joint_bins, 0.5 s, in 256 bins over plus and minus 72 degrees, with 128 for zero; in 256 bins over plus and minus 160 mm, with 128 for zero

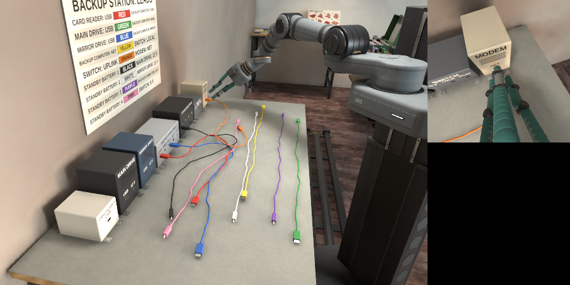R joints 56 34 79 59 -87 -40 42, 312 -750 67, 55 -50 -66, -33 -86 38, 26. Torso joints 836. Base. Camera 900 618 552, -35 -82 -45, -92 39 1

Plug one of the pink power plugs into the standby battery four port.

110 151 111 158 134 115 108 52 128 128 128 128
